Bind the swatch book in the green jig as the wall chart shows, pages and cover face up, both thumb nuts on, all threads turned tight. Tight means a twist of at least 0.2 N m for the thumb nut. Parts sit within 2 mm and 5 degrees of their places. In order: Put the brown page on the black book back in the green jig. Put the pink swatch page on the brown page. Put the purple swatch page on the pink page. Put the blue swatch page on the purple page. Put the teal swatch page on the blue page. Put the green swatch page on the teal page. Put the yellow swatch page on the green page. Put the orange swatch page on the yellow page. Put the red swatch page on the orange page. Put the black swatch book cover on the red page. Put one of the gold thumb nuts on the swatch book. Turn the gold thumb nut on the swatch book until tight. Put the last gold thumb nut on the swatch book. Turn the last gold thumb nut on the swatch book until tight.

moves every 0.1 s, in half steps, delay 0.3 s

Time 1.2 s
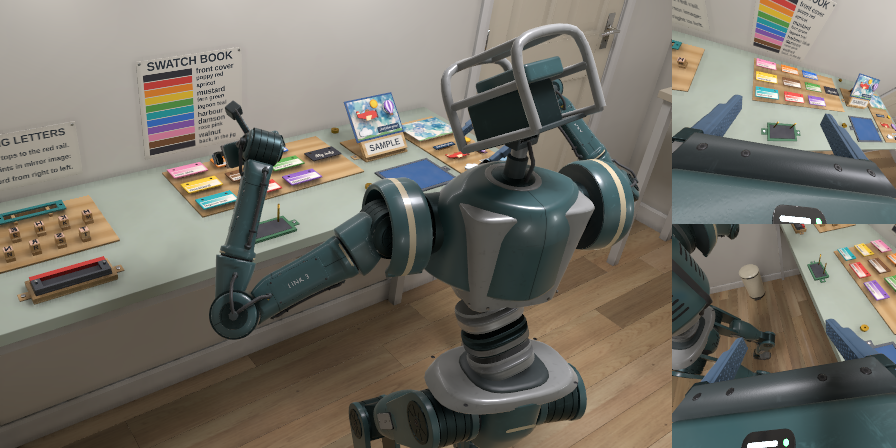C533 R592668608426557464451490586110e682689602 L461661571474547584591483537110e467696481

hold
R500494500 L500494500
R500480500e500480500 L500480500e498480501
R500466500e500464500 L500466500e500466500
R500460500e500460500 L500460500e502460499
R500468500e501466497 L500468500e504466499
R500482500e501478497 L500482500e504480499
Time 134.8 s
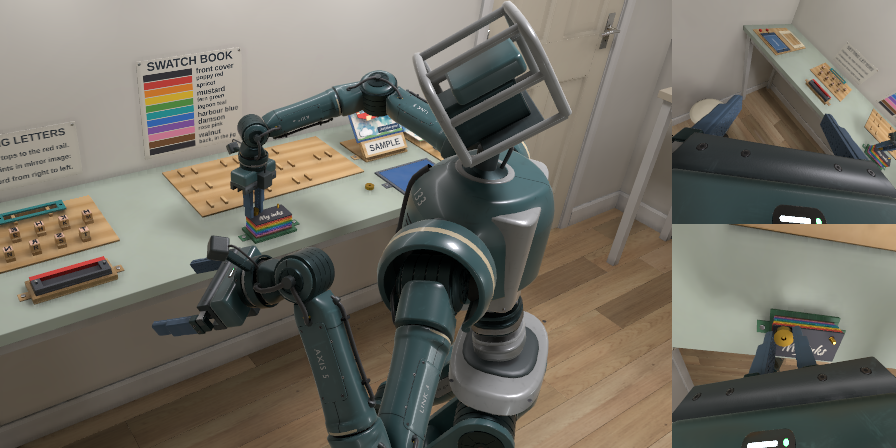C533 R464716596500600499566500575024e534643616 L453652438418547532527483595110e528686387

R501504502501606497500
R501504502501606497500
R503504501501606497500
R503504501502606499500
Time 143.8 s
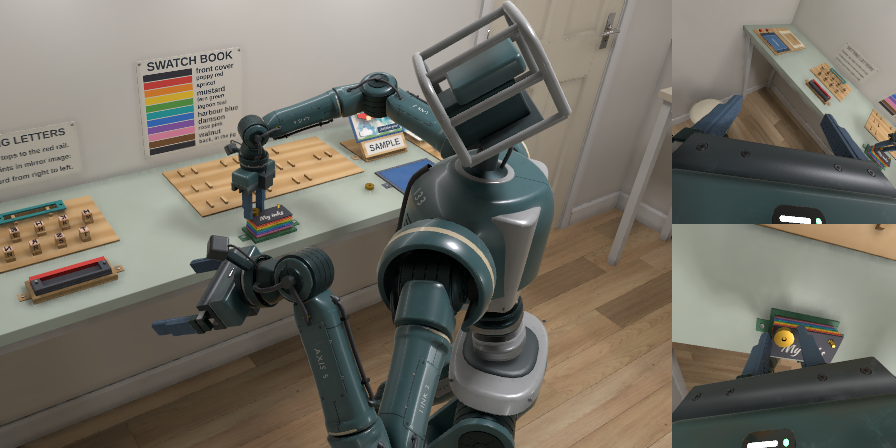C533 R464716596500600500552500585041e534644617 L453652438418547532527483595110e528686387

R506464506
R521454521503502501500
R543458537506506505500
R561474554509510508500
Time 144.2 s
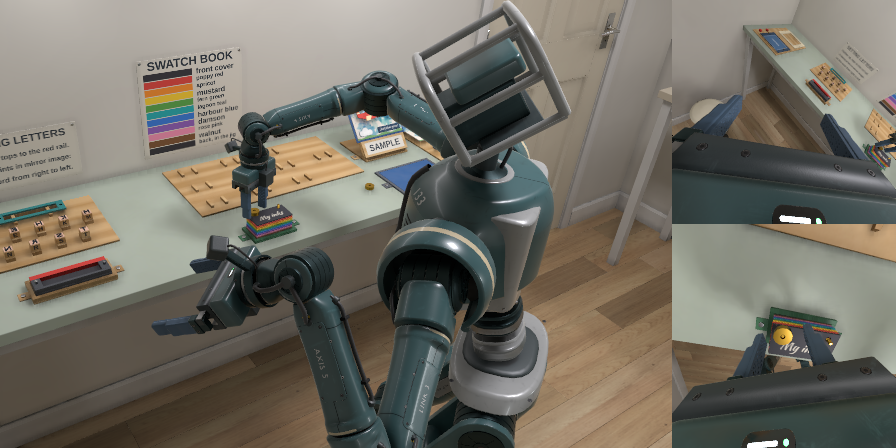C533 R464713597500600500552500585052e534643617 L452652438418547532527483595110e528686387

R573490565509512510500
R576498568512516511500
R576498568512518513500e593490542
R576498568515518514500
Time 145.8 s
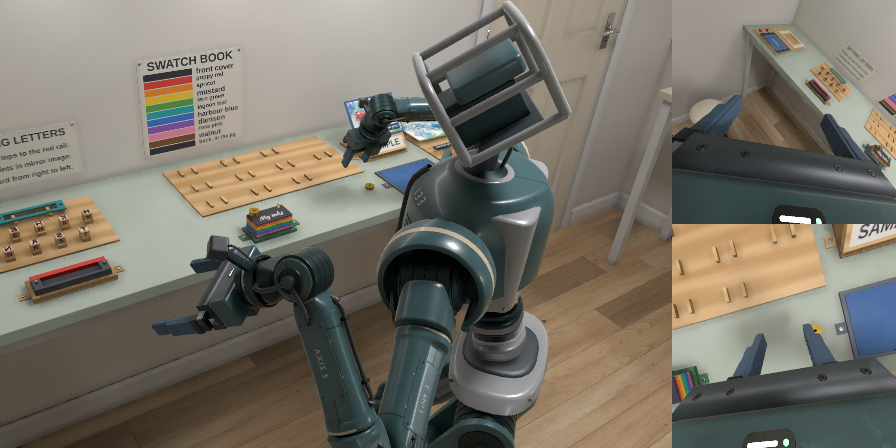C533 R527705652476588542586499551052e613656635 L453652438418547532527483595110e528686387

R508544506
R500526500e495488504
hold
R500502500
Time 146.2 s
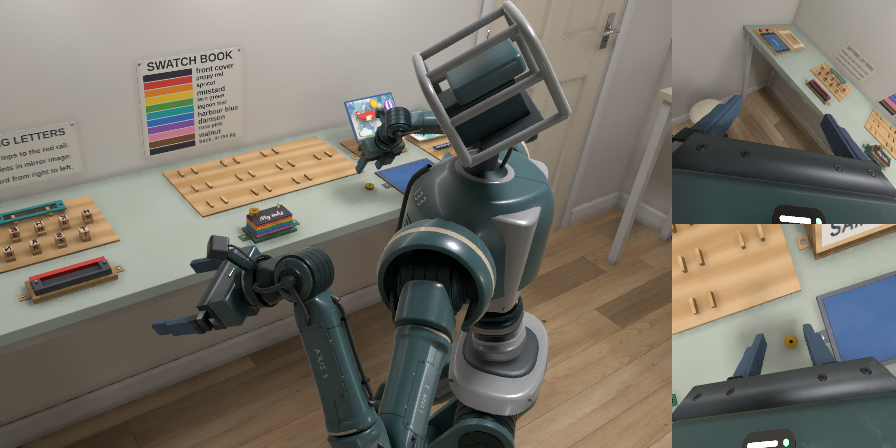C533 R535715659475585546588500548052e624662630 L453652438418547532527483595110e528686387

hold
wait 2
R504514499500500500490
R508528498
R508534498
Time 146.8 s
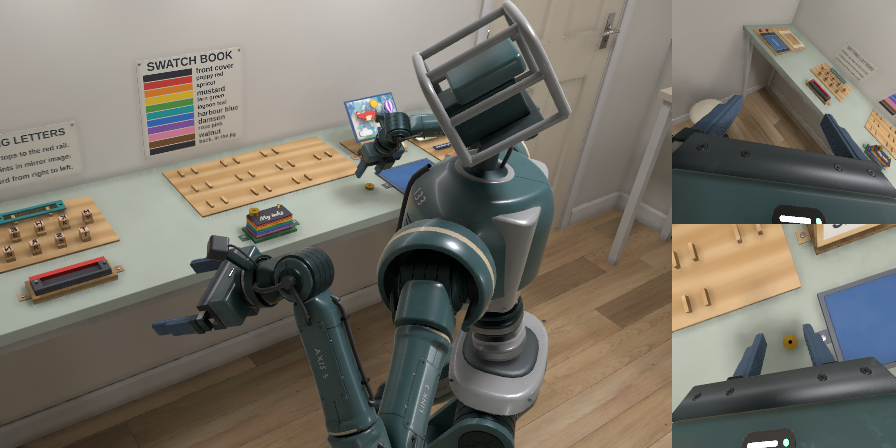C533 R535717659475585546588500548052e624660631 L453652438418547532527483595110e528686387

R504534499
R502528499
R500520500
hold
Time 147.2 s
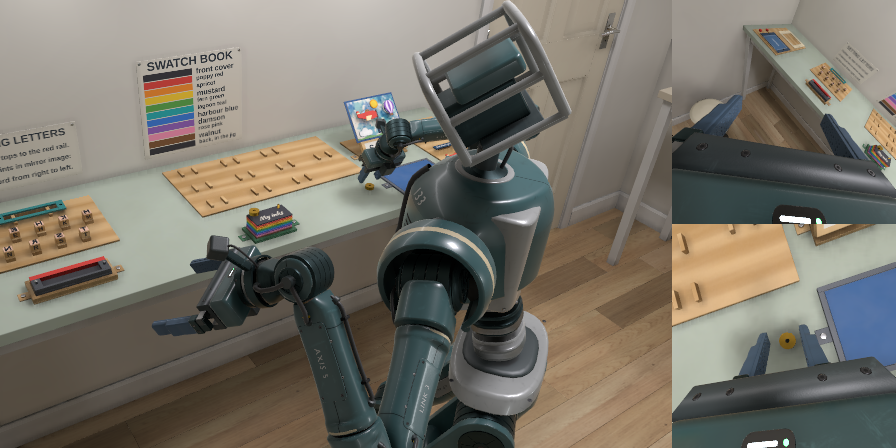C533 R536721659475585546588500548042e624660630 L453652438418547532527483595110e528686387

hold
R500500500
R500500500500500500470
hold
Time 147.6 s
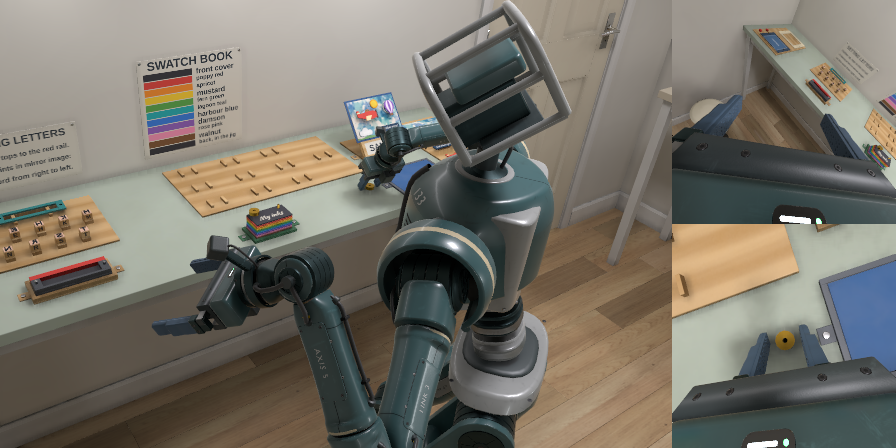C533 R537727658475585546588500548042e623660631 L453652438418547532527483595110e528686387

hold
hold
hold
hold
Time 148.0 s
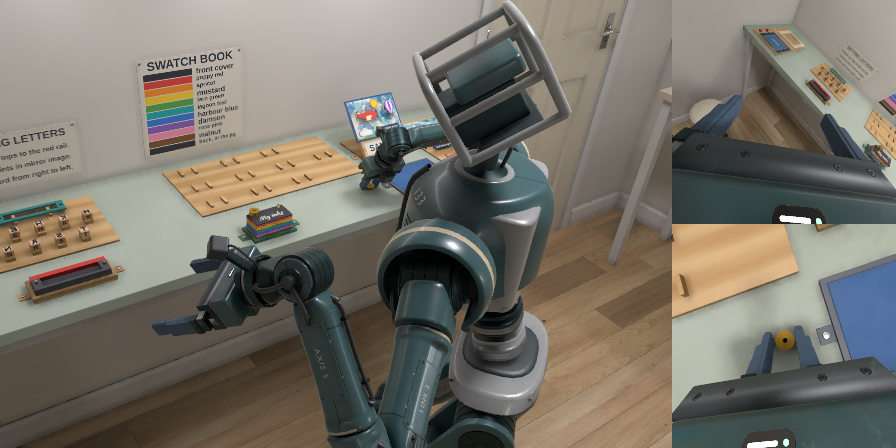C533 R537727658475585546588500548025e623660631 L453652438418547532527483595110e528686387

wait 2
R500480500
R500456500
R499436498500494500500
R494424494500488500500
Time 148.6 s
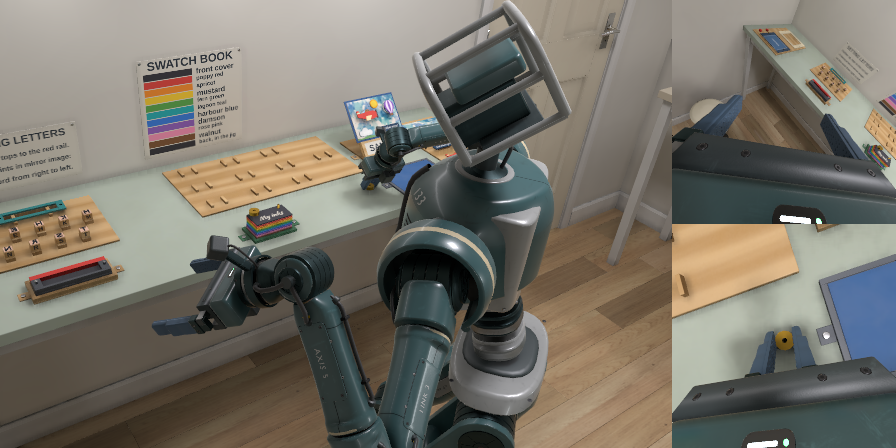C533 R537727658475585546588500548023e623660631 L452652438418547532527483595110e528686387

R474426477500484500500
R453438458499480498500
R438464442499476498500
R428490431500472500500
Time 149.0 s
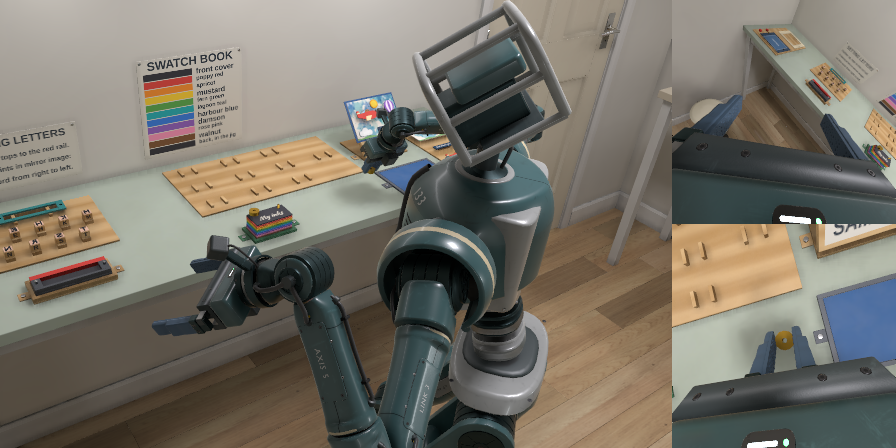C533 R535712657472585544585501553023e626661629 L453652438418547532527483595110e528686387

R427500427501470502500
R427502427501470502500
R427500427498470501500
R424500425498470501500
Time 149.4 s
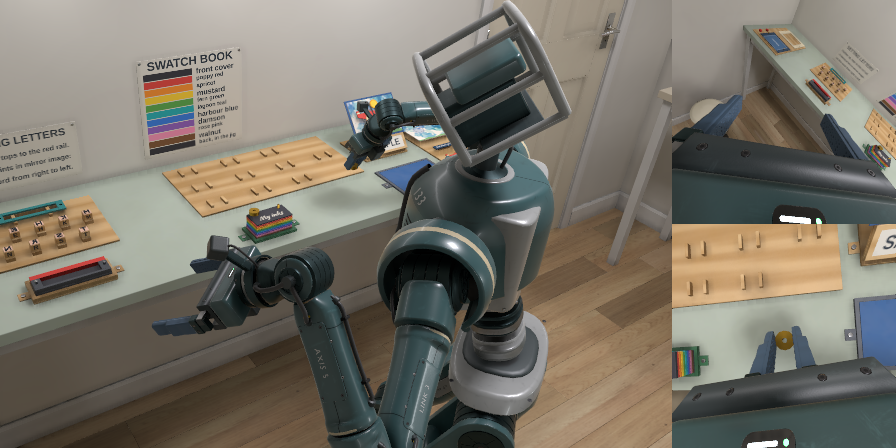C533 R521705644465585538573499569023e616656634 L453652438418547532527483595110e528686387

R427500427500470500500
R427500427500472500500e416472506
R427500427498476501500e411468499
R430500430498480501500
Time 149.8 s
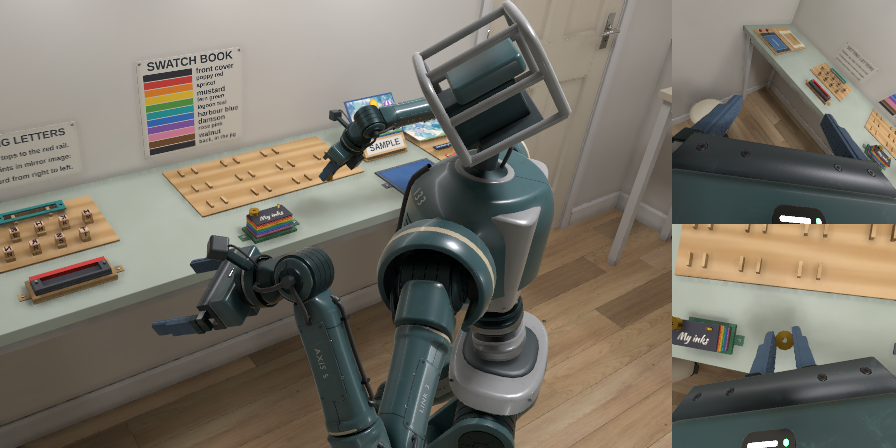C533 R504705627457585529555500584023e600651639 L453652438418547532527483595110e528686387

R438506438500486500500
R450512447500492500500
R466518465
R482522483
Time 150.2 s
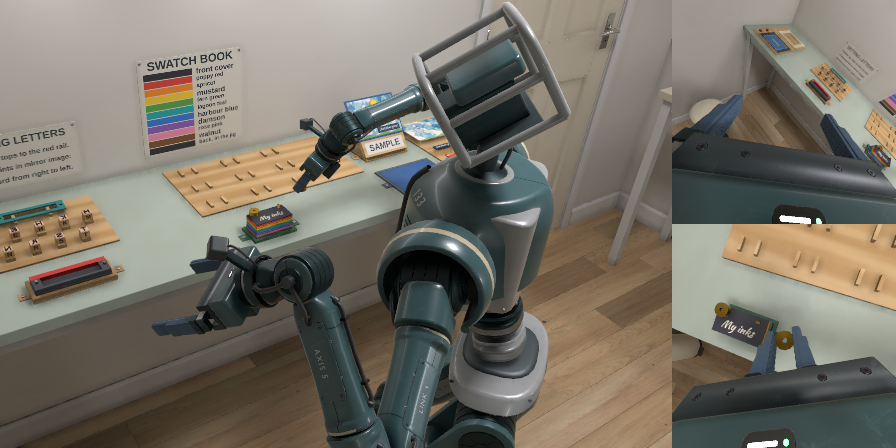C533 R490705613453586521541500591023e580645639 L452652438418547532527483595110e527686387

R494516494
hold
hold
hold
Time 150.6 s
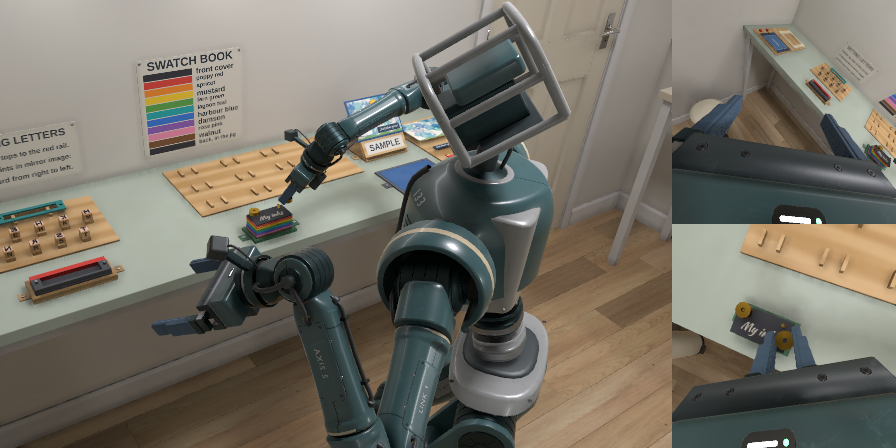C533 R481710605452586520538500593023e568645636 L452652438418547532527483595110e527686387

hold
R487500506501500502500
R476502510
R474502510
R479502507
